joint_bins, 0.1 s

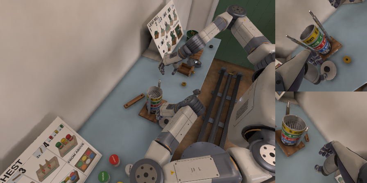R joints 104 50 -98 125 -114 69 -120, 499 -126 1001, 1 -4 -100, 94 35 0, 40, tips 15 18 124, 21 72 125, 4 74 125, -13 75 122, -27 77 109. L joints 84 40 -94 140 48 -92 95, 397 90 916, -6 1 -100, -99 8 6, 40, tips 15 -19 124, 21 -74 125, 4 -74 125, -12 -75 122, -27 -77 109. Torso joints 654. Base. Camera 311 505 1657, 33 -52 -79, -87 -50 -3

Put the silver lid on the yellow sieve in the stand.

123 143 125 137 123 120 118 104 128 126 128 128 129 128 128 128 128 128 128 128 128 128 128 128 128 128 128 128 128 128 107 128 128 128 128 128 128 128 128 128 128 128 128 128 128 128 128 128 128 128
